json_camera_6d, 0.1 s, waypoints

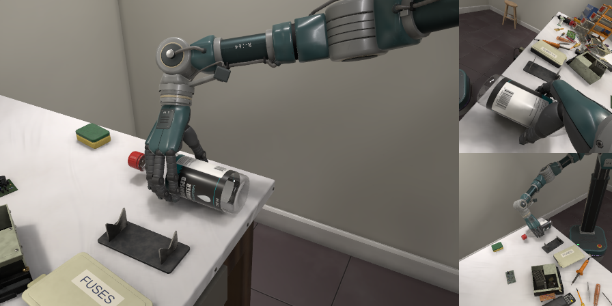R -78 46 829, 27 83 49, -47 56 -68, 96, tips 15 -9 124, 21 102 125, 4 103 125, -12 103 122, -28 102 103. Camera 538, 0 -83 -56
{"arm": {"position": [-0.078, 0.046, 0.829], "rotation": [0.840, 0.044, -0.541, -0.469, 0.559, -0.683], "gripper": 0.096, "thumb": [0.015, -0.009, 0.124], "index": [0.021, 0.102, 0.125], "middle": [0.004, 0.103, 0.125], "ring": [-0.012, 0.103, 0.122], "little": [-0.028, 0.102, 0.103]}}

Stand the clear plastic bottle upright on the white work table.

{"arm": {"position": [-0.080, 0.050, 0.832], "rotation": [0.837, 0.055, -0.544, -0.479, 0.554, -0.681], "gripper": 0.087, "thumb": [0.015, 0.000, 0.126], "index": [0.021, 0.097, 0.126], "middle": [0.004, 0.100, 0.125], "ring": [-0.012, 0.099, 0.122], "little": [-0.028, 0.099, 0.106]}}
